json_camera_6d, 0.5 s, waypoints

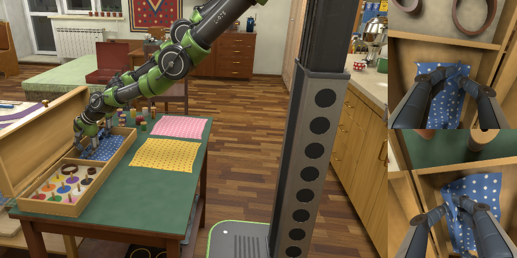R -409 20 1301, -15 89 43, 97 20 -9, 0, tips 0 -7 145, 12 3 146, -12 3 147. L -417 96 1141, -11 90 43, -99 -14 6, 0, tips 0 7 144, 12 -2 146, -12 -4 146. Base. Camera 1371, 1 -91 -42
{"right": {"position": [-0.409, 0.020, 1.301], "rotation": [0.169, -0.402, 0.900, 0.975, 0.205, -0.092], "gripper": 0.000, "thumb": [0.000, -0.007, 0.145], "index": [0.012, 0.003, 0.146], "middle": [-0.012, 0.003, 0.147]}, "left": {"position": [-0.417, 0.096, 1.141], "rotation": [-0.114, 0.414, -0.903, -0.988, -0.145, 0.059], "gripper": 0.000, "thumb": [0.000, 0.007, 0.144], "index": [0.012, -0.002, 0.146], "middle": [-0.012, -0.004, 0.146]}, "base": [0.000, 0.000, 0.000]}

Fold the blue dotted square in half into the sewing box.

{"right": {"position": [-0.407, 0.019, 1.300], "rotation": [0.169, -0.403, 0.900, 0.975, 0.204, -0.092], "gripper": 0.046, "thumb": [0.000, -0.033, 0.146], "index": [0.012, 0.032, 0.146], "middle": [-0.012, 0.032, 0.147]}, "left": {"position": [-0.416, 0.094, 1.140], "rotation": [-0.115, 0.414, -0.903, -0.988, -0.145, 0.059], "gripper": 0.047, "thumb": [0.000, 0.033, 0.146], "index": [0.012, -0.032, 0.147], "middle": [-0.012, -0.032, 0.147]}, "base": [0.000, 0.000, 0.000]}
